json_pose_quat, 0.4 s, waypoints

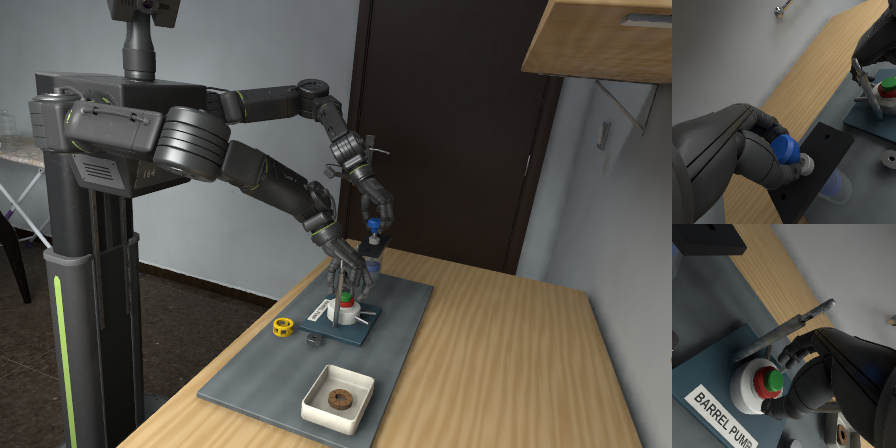R 571 -5 76, 2 -14 -99, 99 13 0, 47, tips 12 9 104, 20 69 105, 5 69 105, -8 34 55, -18 33 50. L 571 185 163, 12 -4 -99, -93 34 -13, 18, tips 13 -22 104, 20 -55 105, 5 -51 104, -8 -36 47, -18 -35 42. Base. Camera 803 -817 503, -30 90 -32, 93 34 10
{"right": {"position": [0.571, -0.005, 0.076], "rotation": [0.056, 0.657, 0.751, -0.047], "gripper": 0.047, "thumb": [0.012, 0.009, 0.104], "index": [0.020, 0.069, 0.105], "middle": [0.005, 0.069, 0.105], "ring": [-0.008, 0.034, 0.055], "little": [-0.018, 0.033, 0.050]}, "left": {"position": [0.571, 0.185, 0.163], "rotation": [0.038, -0.573, 0.817, -0.053], "gripper": 0.018, "thumb": [0.013, -0.022, 0.104], "index": [0.020, -0.055, 0.105], "middle": [0.005, -0.051, 0.104], "ring": [-0.008, -0.036, 0.047], "little": [-0.018, -0.035, 0.042]}, "base": [0.000, 0.000, 0.000]}

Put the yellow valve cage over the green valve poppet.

{"right": {"position": [0.518, -0.007, 0.099], "gripper": 0.046, "ring": [-0.008, 0.034, 0.054], "little": [-0.017, 0.033, 0.050]}, "left": {"position": [0.571, 0.185, 0.164], "gripper": 0.003, "thumb": [0.014, -0.032, 0.102], "index": [0.019, -0.047, 0.103], "middle": [0.005, -0.049, 0.103], "ring": [-0.009, -0.036, 0.047]}}
